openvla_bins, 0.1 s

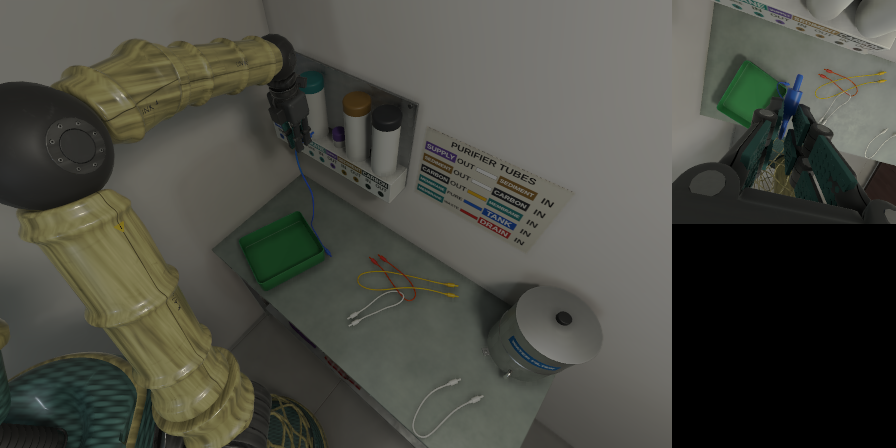R -96 -221 876, 13 51 85, 75 51 -42, 13. Base. Camera 1174, -7 -56 -82

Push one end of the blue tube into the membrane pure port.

131 127 126 128 128 128 0 128 128 128
